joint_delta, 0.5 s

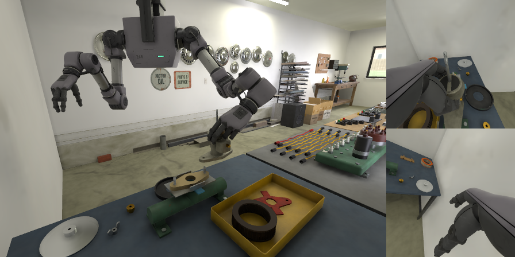R joints 4 0 138 0 -105 0, 410 -270 327, 0 0 -100, 100 0 0, 96, tips 15 -12 123, 26 106 124, 5 106 125, -11 40 66, -27 38 59. L joints 23 34 79 77 -84 -25, 529 359 242, -21 -44 -87, -85 52 -7, 38, tips 15 -22 123, 23 -78 124, 5 -73 125, -12 -43 56, -28 -40 51. Torso joints 667. Base. Camera 1145 338 466, -95 -10 -30, -10 100 -1

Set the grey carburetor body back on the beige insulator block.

R500499500501501500500t500500500i500499501m500500500r500500500l500500500 L624361383360484483485t506458483i498525494m500523490r500500500l500500500 B500500500
